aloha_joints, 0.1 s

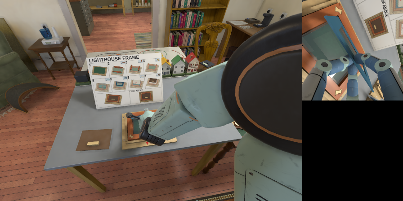R joints -28 11 137 51 -31 27, 449 151 123, 73 -1 -68, 37 -84 40, 0, tips 0 -6 146, 9 6 147, -6 3 146. Torso joints 260. Base. Camera 53 197 659, 69 -11 -72, -17 -99 0
[-0.491, 0.197, 2.393, 0.894, -0.534, 0.473, 0.00, 0.000, -0.006, 0.146, 0.009, 0.006, 0.147, -0.006, 0.003, 0.146, 0.260, 0.000, 0.000, 0.000]

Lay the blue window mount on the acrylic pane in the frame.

[-0.488, 0.228, 2.391, 0.853, -0.551, 0.516, 0.01, 0.000, 0.007, 0.139, -0.008, -0.006, 0.135, 0.009, -0.005, 0.135, 0.260, 0.000, 0.000, 0.000]
